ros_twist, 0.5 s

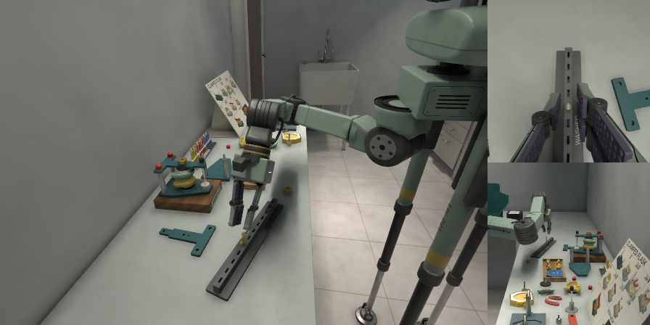R 573 267 109, 12 51 -85, 98 -21 0, 20. Base. Camera 427 691 503, 26 -84 -48, -96 -27 -5

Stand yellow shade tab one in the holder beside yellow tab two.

twist: {linear: {x: -0.002, y: 0.000, z: -0.057}, angular: {x: 0.00, y: 0.00, z: 0.00}}
gripper: {position: 0.020}
cmd_vel: {linear: {x: 0.000, y: 0.000}, angular: {z: 0.000}}
